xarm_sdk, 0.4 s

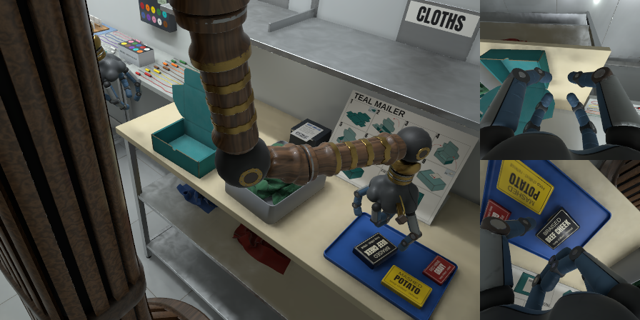R 524 -470 962, 0 0 -100, 25 97 0, 129, tips 0 -74 179, -26 0 112, 0 74 179, 16 0 145. L 387 462 1052, 34 -17 -93, -62 70 -35, 50, tips 0 35 179, 35 0 178, 0 -35 179, -35 0 179. Base. Camera -288 -615 1733, 62 49 -61, 65 -76 4
right.set_servo_cartesian([524.5, -469.6, 961.7, -180.0, 0.2, 165.5])
right.set_gripper_position(561)
right.move_thumb(0.0, -74.3, 179.2)
right.move_index(-25.5, 0.0, 112.2)
right.move_middle(0.1, 74.2, 179.0)
right.move_ring(16.2, 0.1, 145.1)
left.set_servo_cartesian([386.8, 462.2, 1052.3, -159.1, 7.4, -135.4])
left.set_gripper_position(219)
left.move_thumb(0.0, 35.0, 178.7)
left.move_index(34.8, -0.4, 178.5)
left.move_middle(0.4, -34.9, 178.8)
left.move_ring(-35.0, 0.0, 178.9)
base.move(0.0, 0.0, 0.0)

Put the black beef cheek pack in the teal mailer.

right.set_servo_cartesian([524.0, -470.0, 962.1, -180.1, 0.2, 165.7])
right.set_gripper_position(536)
right.move_thumb(0.0, -68.4, 179.2)
right.move_index(-25.7, 0.0, 114.2)
right.move_middle(0.1, 67.4, 179.0)
right.move_ring(22.3, 0.1, 137.3)
left.set_servo_cartesian([386.7, 462.4, 1052.3, -159.1, 7.4, -135.3])
left.set_gripper_position(217)
left.move_thumb(0.0, 34.4, 178.7)
left.move_index(35.1, -0.4, 178.6)
left.move_middle(0.3, -34.5, 178.3)
left.move_ring(-34.6, -0.2, 178.1)
